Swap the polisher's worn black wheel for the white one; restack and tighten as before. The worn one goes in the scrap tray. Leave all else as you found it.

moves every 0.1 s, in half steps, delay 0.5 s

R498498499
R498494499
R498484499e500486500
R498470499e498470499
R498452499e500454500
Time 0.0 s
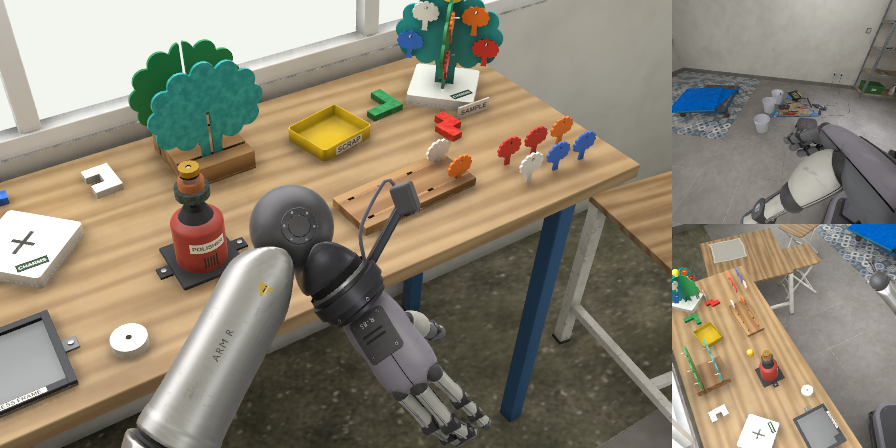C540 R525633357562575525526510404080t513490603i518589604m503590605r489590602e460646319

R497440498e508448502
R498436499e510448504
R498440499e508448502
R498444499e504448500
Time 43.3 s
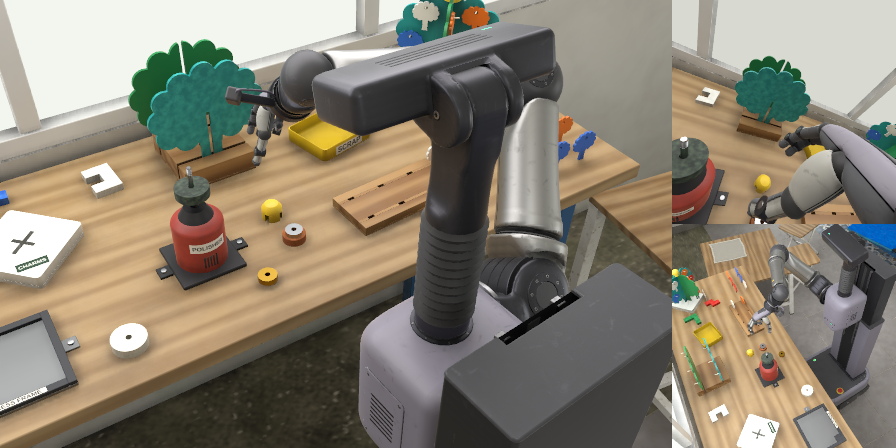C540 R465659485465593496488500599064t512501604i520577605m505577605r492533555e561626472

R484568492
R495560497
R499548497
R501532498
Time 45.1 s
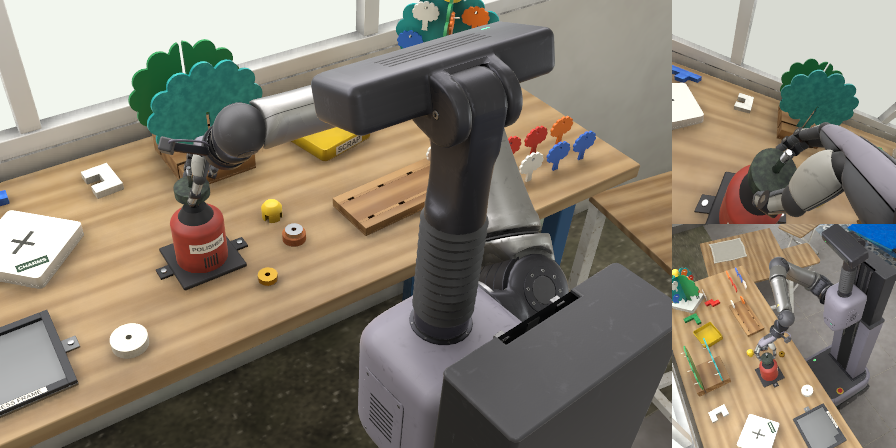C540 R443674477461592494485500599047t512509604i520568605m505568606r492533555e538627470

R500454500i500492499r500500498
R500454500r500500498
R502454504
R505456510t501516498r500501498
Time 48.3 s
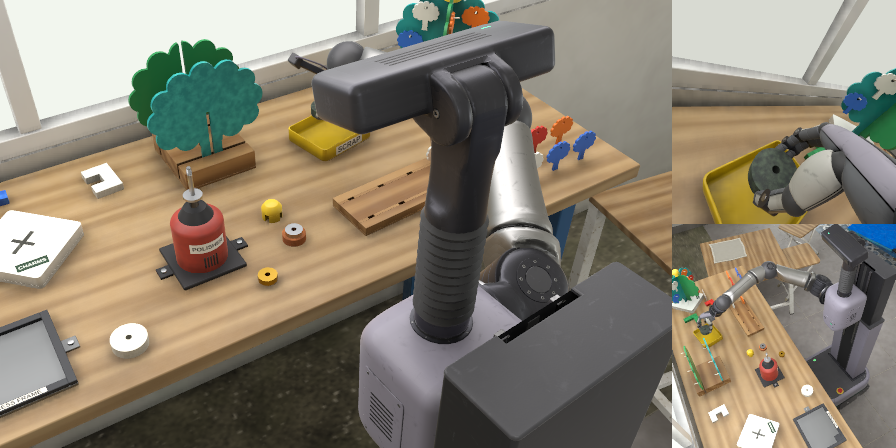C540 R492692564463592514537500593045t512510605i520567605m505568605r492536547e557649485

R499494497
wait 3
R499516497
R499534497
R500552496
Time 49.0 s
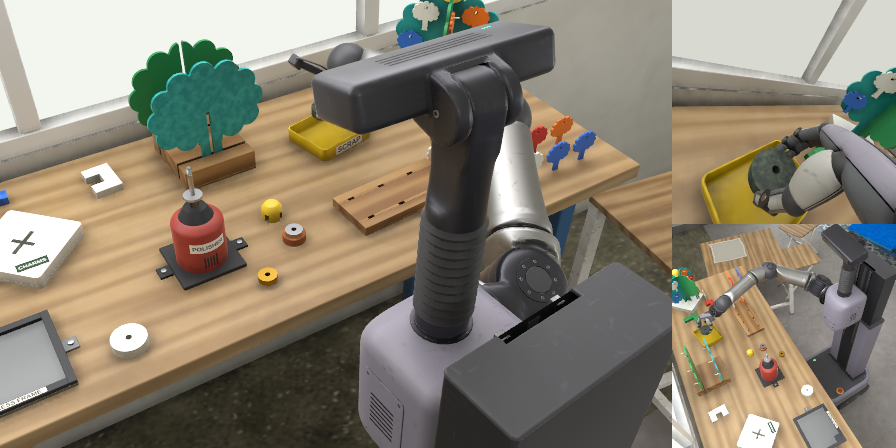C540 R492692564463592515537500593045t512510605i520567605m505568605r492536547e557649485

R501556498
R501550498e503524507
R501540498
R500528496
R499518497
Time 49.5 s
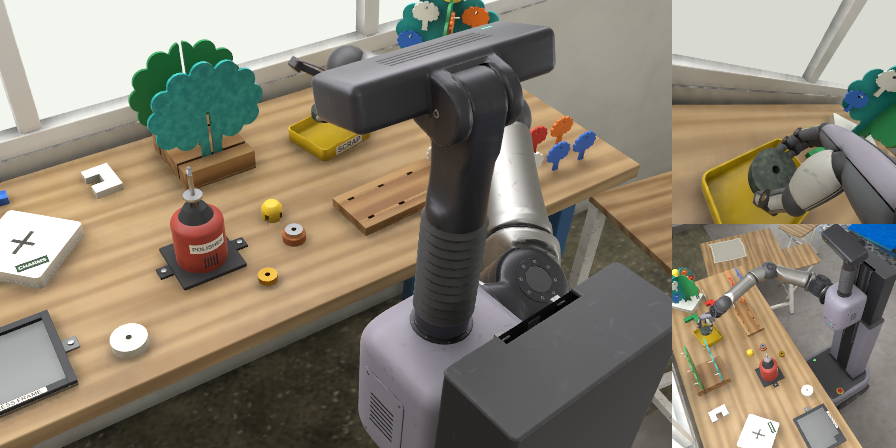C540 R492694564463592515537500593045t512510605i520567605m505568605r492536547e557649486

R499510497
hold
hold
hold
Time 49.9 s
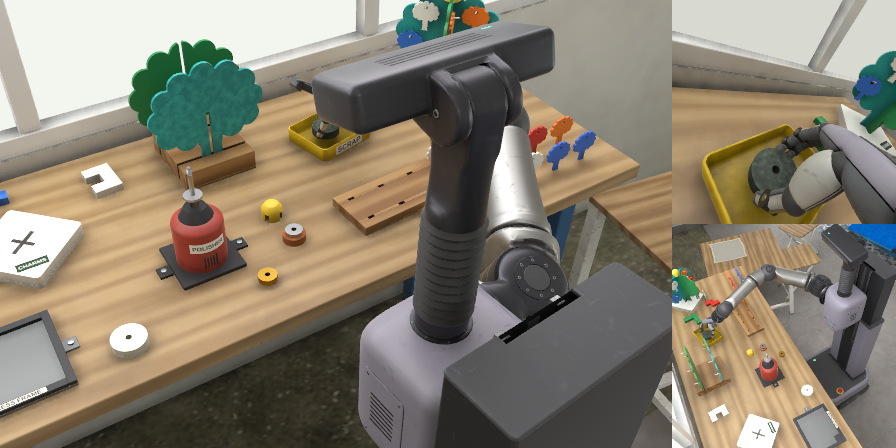C540 R492703564463592515537500593045t512510605i520567605m505568605r492536547e557653487

Rt501508500i500497500m500497500
Rt500499500i500499500m500499500
Rt500498500i500501500m500502500
Rt500498500i500503500m500503500
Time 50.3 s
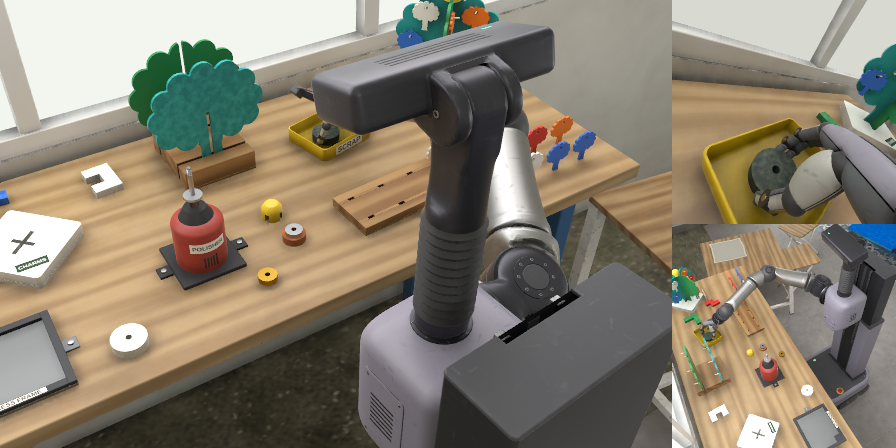C540 R492706564463592515537500593046t512509605i520568605m505568605r492536547e557654487

Rt500497500i500504500m500504500
Rt500496500i500506500m500505500r500499502
Rt500497500r500499504
Rr500499504
Rr500499505
Rm500501500r500499504
R499488497r500499504
R499472497r500500502
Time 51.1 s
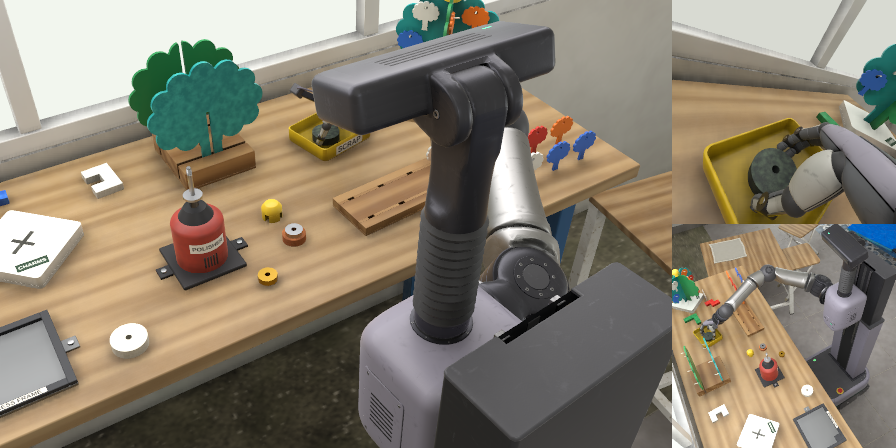C540 R492706564463592515537500593055t512505605i520573605m506572605r492535548e557654487

R499450494
R498428492
R493418470500494500500
R483422436500488500500
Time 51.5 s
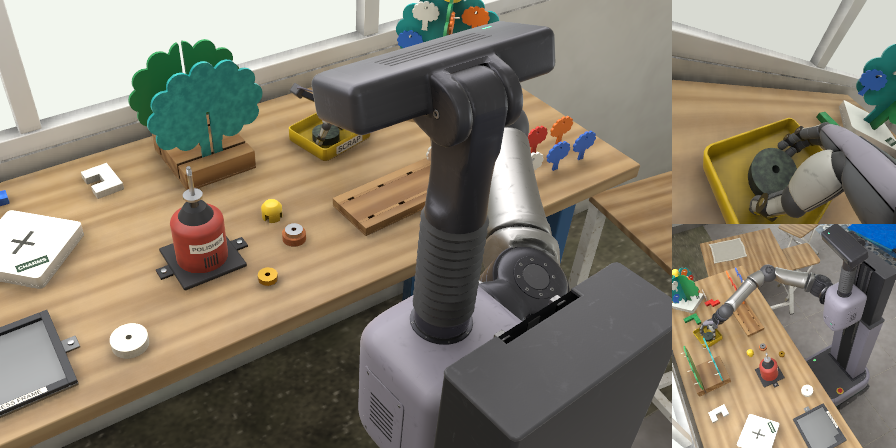C540 R492706564463592515537500593058t512504605i520574605m506574605r492534554e557654487

R474440404498482499500e543468484
R470460385500480500500e544474485
R468474377500478500500e542478486
R465482373500478500500e536480487
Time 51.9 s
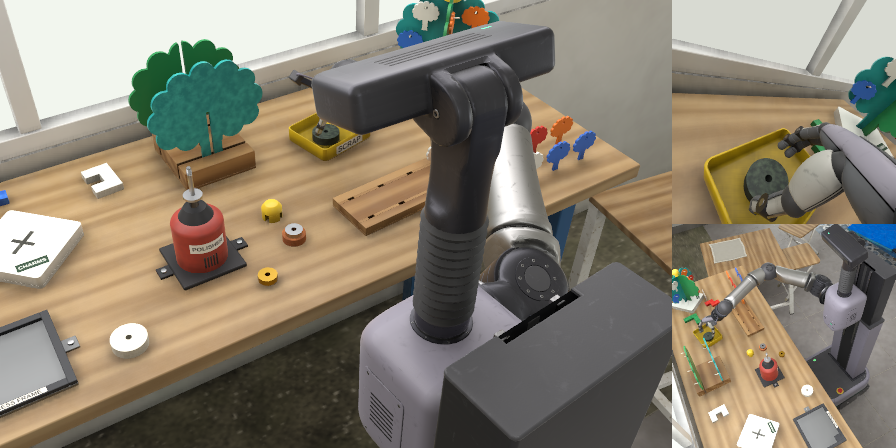C540 R492698563463592515537500593058t512504605i520574605m506575605r492534555e557651486

R466484371500476500500e526482488
R465486373498476499500e519484488
R465488373498476499500e512484488
R465488373498478499500e504482490
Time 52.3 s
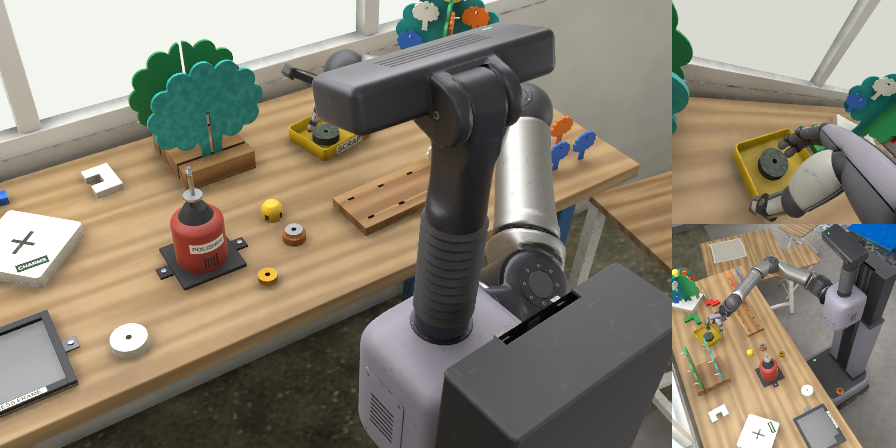C540 R487688547462592511527500596058t512504605i520574605m506575605r492534555e563645483

R465486373500478500500
R465486373500478500500
R465486373500476500500
R465488373498476499500
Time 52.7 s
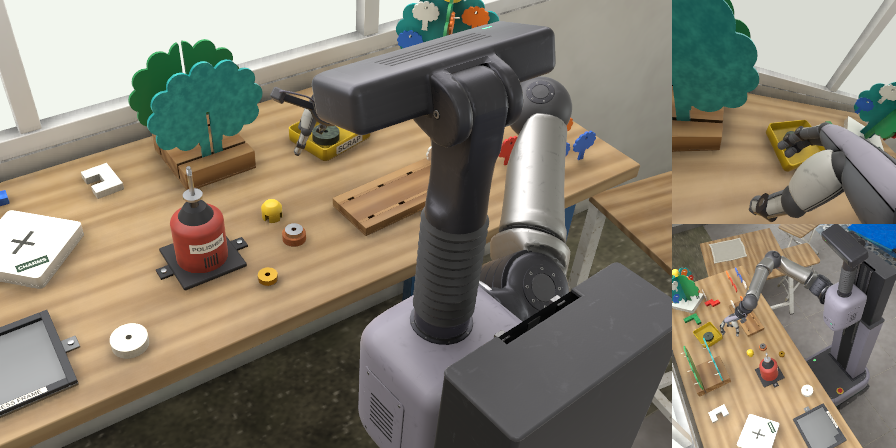C540 R481685525461592506514500599058t512504605i520574605m506575605r492534555e569642481

R465488373498476499500e472474488
R465488373500476500500e465474488
R465486373500476500500e460472485
R464486375499476502500e455468482
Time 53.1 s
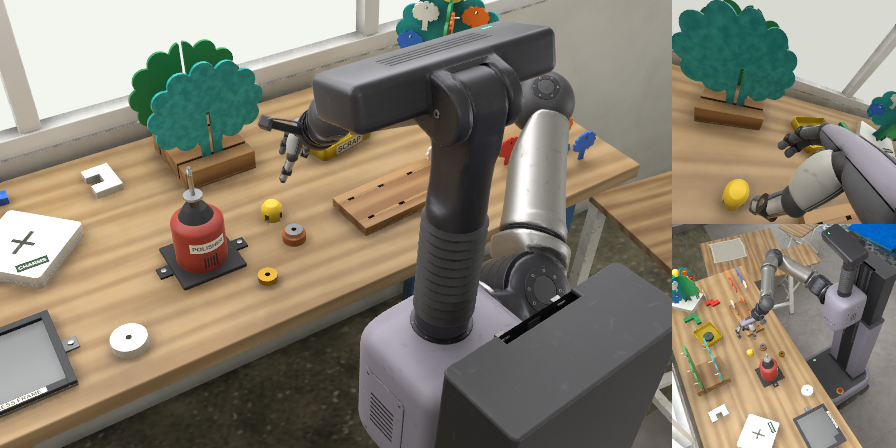C540 R475683503460592501500499600058t512504605i520574605m506575605r492534555e569638479

R462488374497478501500e448468478
R462488374497478501500e443468474
R457492375500476500500e433470471
R449496380500474500500e426472468
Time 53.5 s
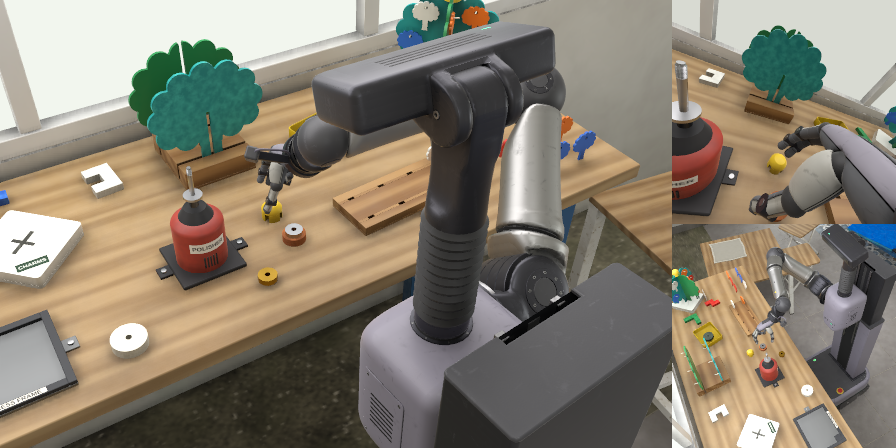C540 R469681481461592495486499599058t512504605i520574605m506575605r492534555e564633477

R437508389500474500500e414482468
R421522403500474500500e404494469
R406536424500474500500e398510475
R395550445499474502500e398526479
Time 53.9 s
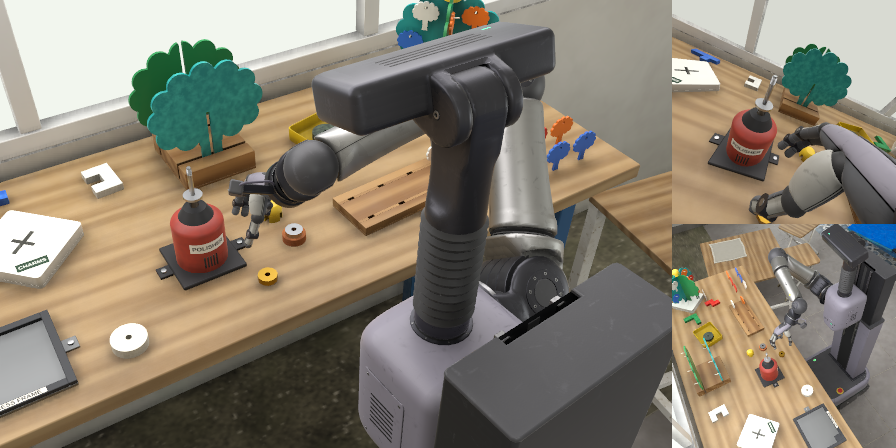C540 R463679459462592489473500596058t512504605i520574605m506575605r492534555e555627473

R391558464499474502500e403538483
R389562474499476502500e407546483
R398556479500478500500e417548482
R412548483500482500500e431546483
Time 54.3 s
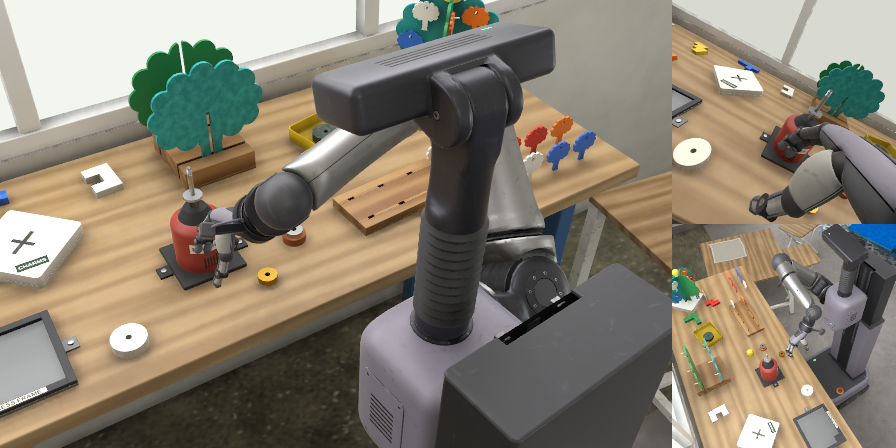C540 R452681440464592484458500591058t512504605i520574605m506575605r492534555e541623468

R436534489501488503500
R465520495501494503500
hold
hold
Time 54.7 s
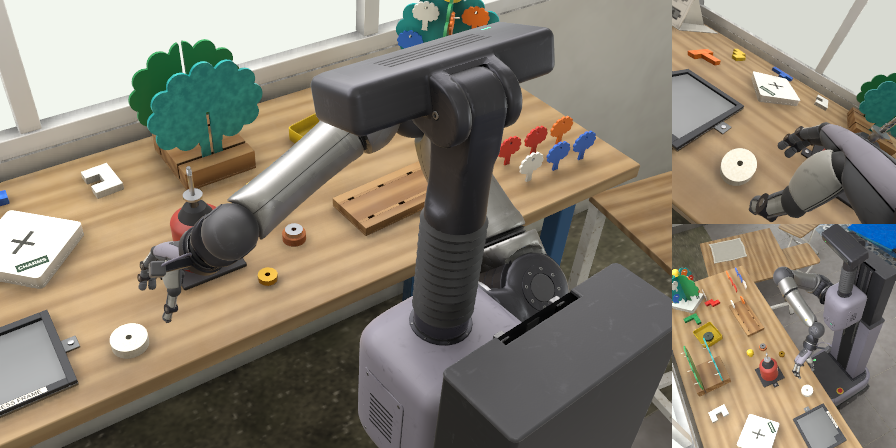C540 R431692433468592477444501583058t512504605i520574605m506575605r492534555e519631463

hold
hold
hold
R502500501
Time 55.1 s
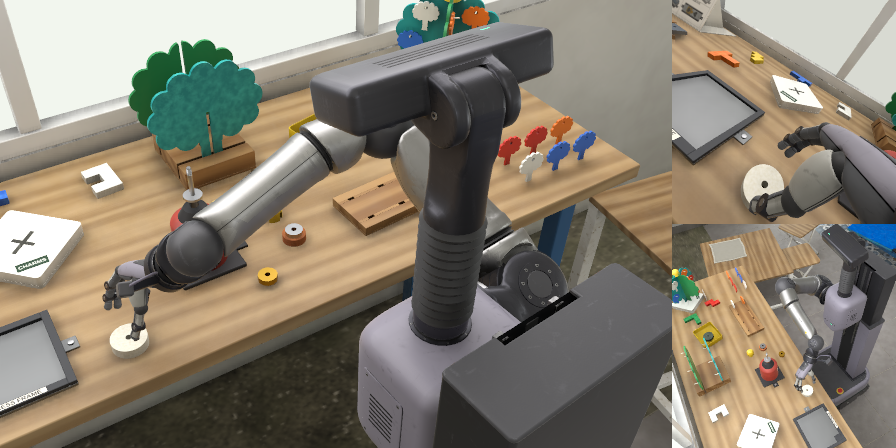C540 R422697432468592476439500579058t512504605i520574605m506575605r492534555e513635461

R503500502
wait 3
R500516500t500497500i500503500m500503500
R500534500
R500546500
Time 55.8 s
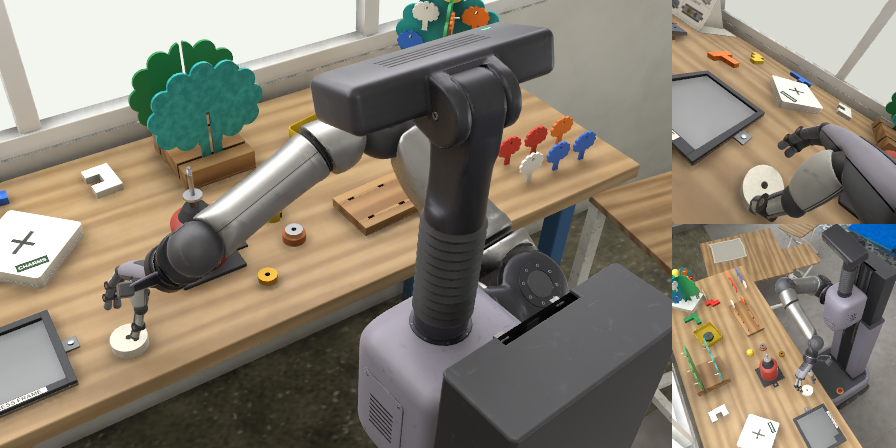C540 R423697432468592476439500579058t512504605i520574605m506575605r492534555e513635461

R500544500
R501536498
R501528498
R501516498
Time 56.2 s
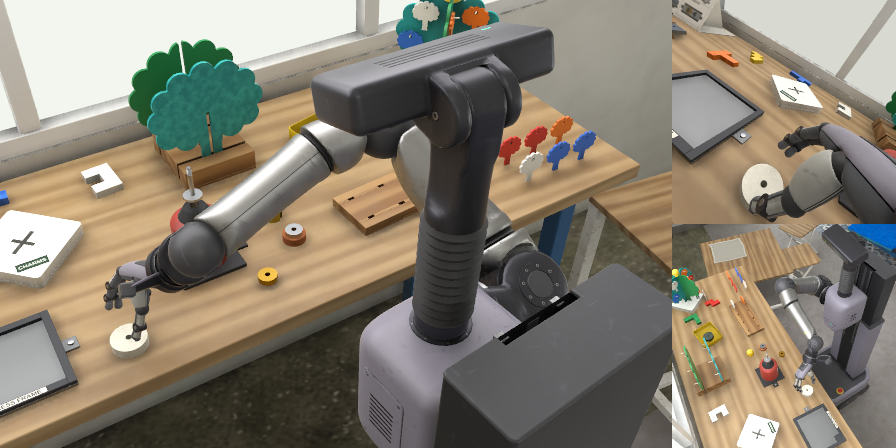C540 R423698432468592476439500579060t512503605i520576605m506576605r492534555e513635461

hold
R500502500
hold
hold
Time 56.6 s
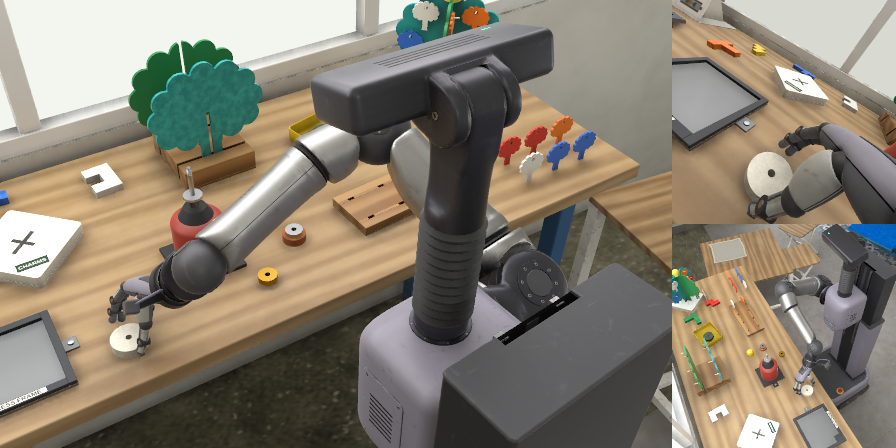C540 R423706432468592476439500579064t512501605i520577605m506577605r492534555e511638462

Rt500503500i500495500m500496500
Rt500511500i500487500m500488500
hold
Rt500510500i500495500m500495500
Rt500498500m500499500
Rt501504500i499497500m499499500
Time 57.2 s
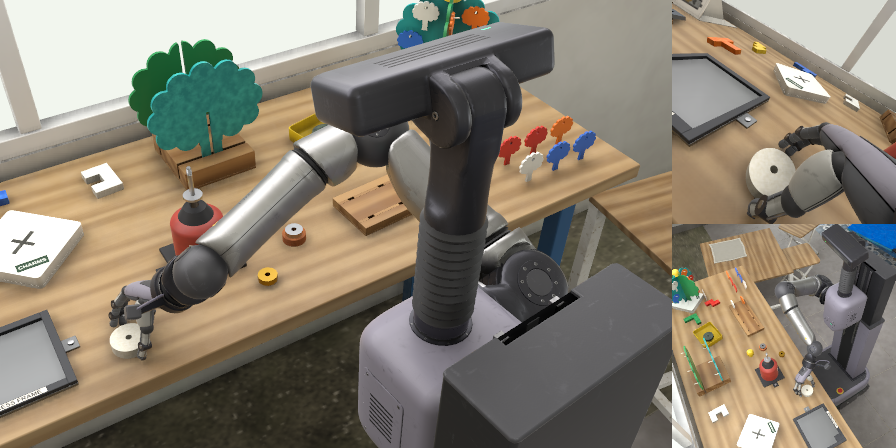C540 R423707432468592476439500579063t512501605i520577605m506577605r492534555e510639462

Rt501509499i499493499m499495499r500500498
Rt501515499i499492499m499493499
R501498498m500494499r500500497
R502486501500502500500t501515498i499491499m500493499
R502470501500504500500r500500498e508492502
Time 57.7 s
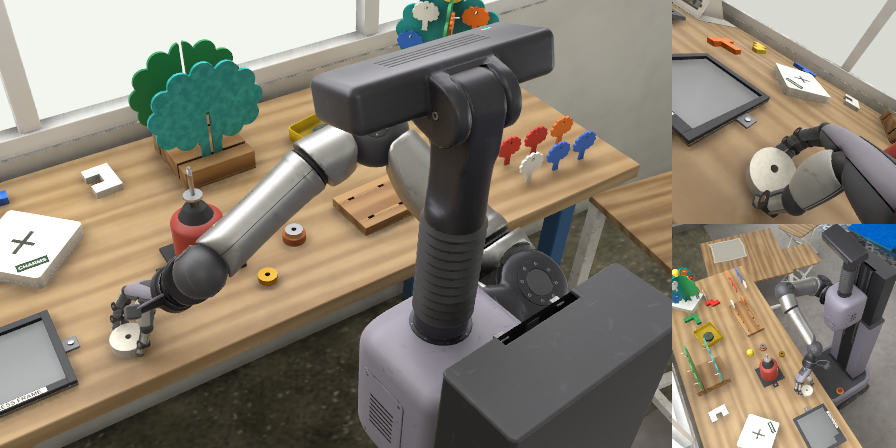C540 R423707432468592476439500579048t512508605i521568605m506569605r492534555e510639461

R504444505500508500500r500500498
R505422508500512500500r500500498
R506400513500516500500
R508384514500518500500r500500498e530458490
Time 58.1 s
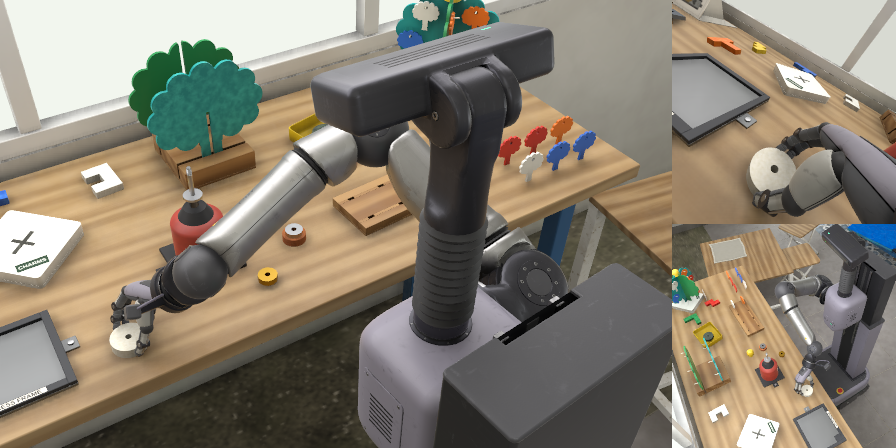C540 R423707432468592476439500579045t512509605i520567605m505567605r492534553e510639461

R511376521500520500500e531458491
R514374527500520500500e531462491
R518380539500522500500t500515498r500501498e536462491
R524388552500524500500e538468495
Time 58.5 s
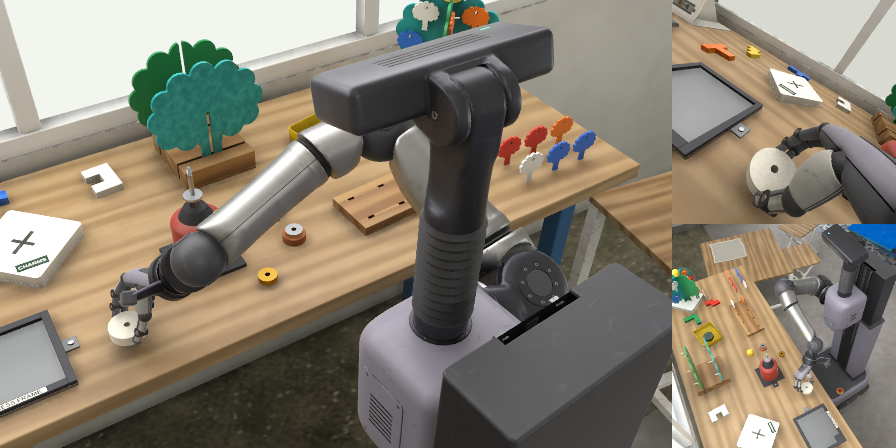C540 R423700433467592477443500582045t512509604i520567605m505567605r492534551e513636461

R533402569500526500500e542474505
R539418585500526500500e545482514
R545444598500524500500r500501499e551490524
R549466607500524500500e554498531
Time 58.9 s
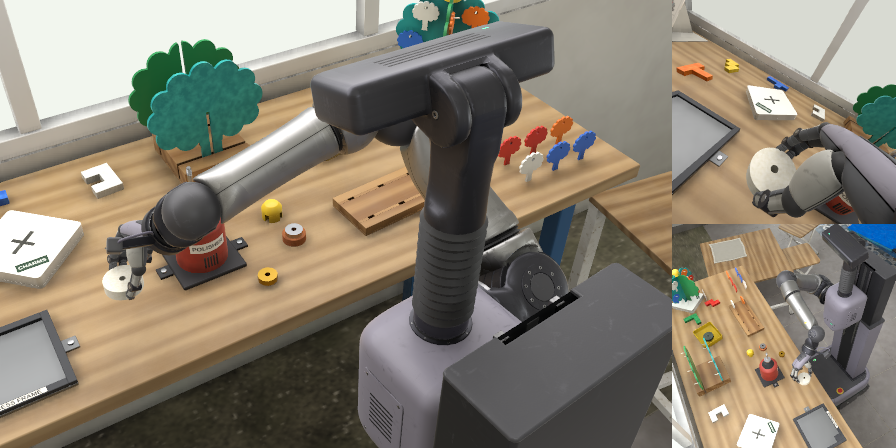C540 R425679437465592481452500588045t512509604i520567605m505567605r492534549e518628460

R550486613500522500500e554504535
R550498610501520498500e551510536
R543510594501516498500
R533518572501512498500
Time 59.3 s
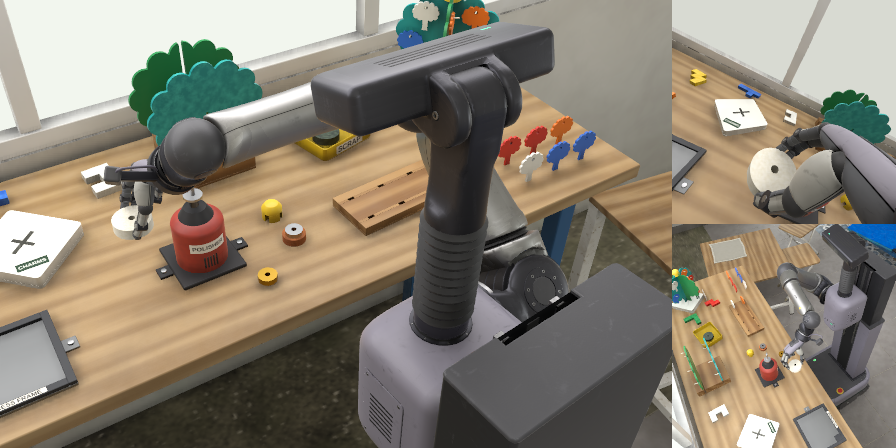C540 R430661448462592486466500594045t511509604i520566605m505567605r492535547e525624460

R519516542500508500500
hold
hold
hold
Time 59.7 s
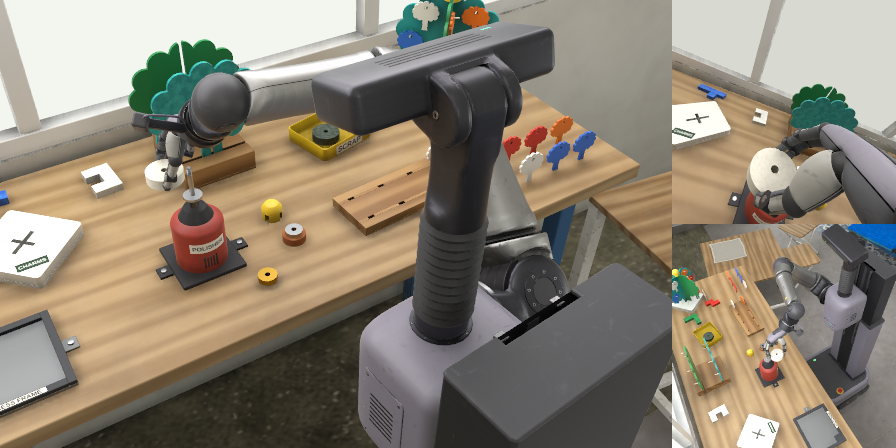C540 R438657468461592491479500598045t511509604i520566605m505567605r492536547e535624466

hold
hold
hold
R499498497
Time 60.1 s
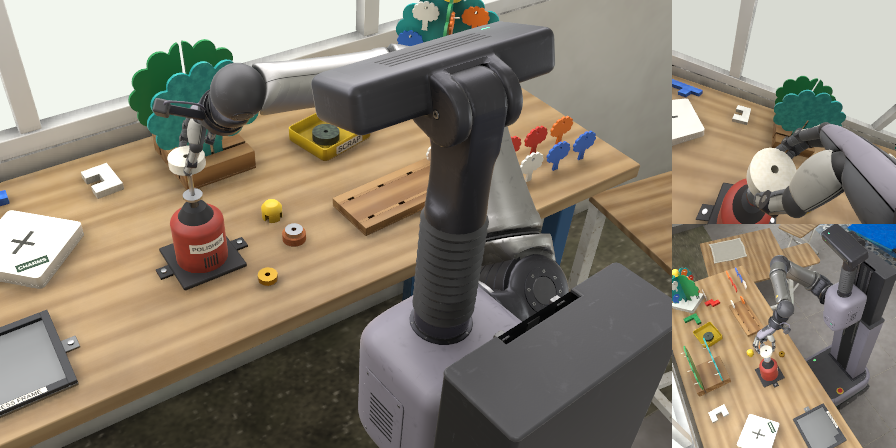C540 R443660478460592494485500599045t511509604i520566605m505567605r492536547e539625469

hold
R499498497
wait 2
Rt502515499
R499500497
R502504497
R502508497
R501510498
R498510499
R498512499
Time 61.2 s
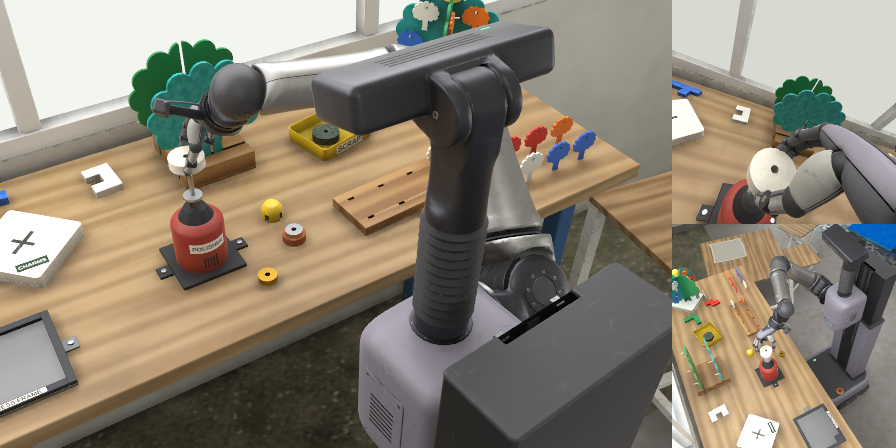C540 R443660477460592494485500599045t512509604i520566605m505567605r492536547e539625469

R499512497
R499512497
R499512497
R499512497
